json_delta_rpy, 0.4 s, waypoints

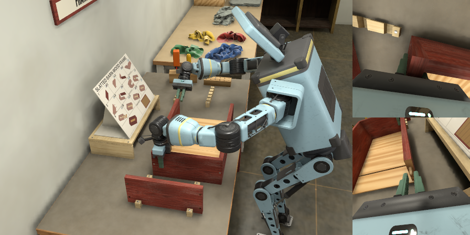R 630 35 115, -13 86 -50, 99 16 1, 15. L 511 529 73, 0 0 -100, 17 -99 0, 19. Base. Camera -59 1610 1117, 35 -76 -55, -92 -39 -3

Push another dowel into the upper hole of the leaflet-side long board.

{"right": {"position": {"x": 1.2, "y": -6.7, "z": 2.0}, "rotation": {"roll": -0.3, "pitch": -0.1, "yaw": 0.5}}, "left": {"position": {"x": 0.2, "y": 0.2, "z": 0.6}, "rotation": {"roll": 0.1, "pitch": -0.3, "yaw": 0.7}, "grip": 0.00}, "base": {"forward": 0.0, "left": -0.1, "turn_left": 0.0}}
